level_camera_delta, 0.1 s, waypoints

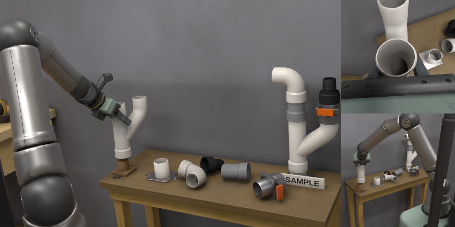R -218 476 1482, 50 73 47, 68 0 -73, 50. Base. Camera 1431, -3 30 95, 99 11 0

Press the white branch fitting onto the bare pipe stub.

R541490473500550498490 B500500500
